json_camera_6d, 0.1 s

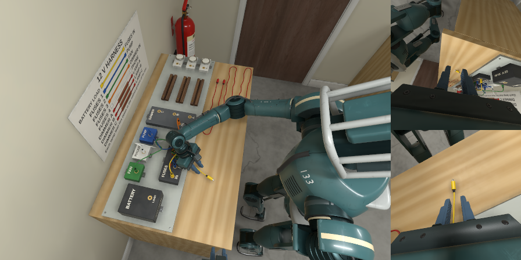R 16 173 1013, 46 65 61, -45 76 -47, 23. L 78 418 767, 7 -11 99, -99 -12 6, 26. Base. Camera 1019, 1 -53 -85
{"right": {"position": [0.016, 0.173, 1.013], "rotation": [0.767, 0.060, -0.639, -0.452, 0.757, -0.471], "gripper": 0.023}, "left": {"position": [0.078, 0.418, 0.767], "rotation": [-0.112, 0.987, 0.113, -0.991, -0.119, 0.055], "gripper": 0.026}, "base": [0.000, 0.000, 0.000]}

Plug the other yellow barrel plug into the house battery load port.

{"right": {"position": [0.019, 0.176, 1.022], "rotation": [0.755, 0.041, -0.654, -0.451, 0.756, -0.474], "gripper": 0.023}, "left": {"position": [0.078, 0.418, 0.767], "rotation": [-0.112, 0.987, 0.114, -0.991, -0.119, 0.055], "gripper": 0.026}, "base": [0.000, 0.000, 0.000]}
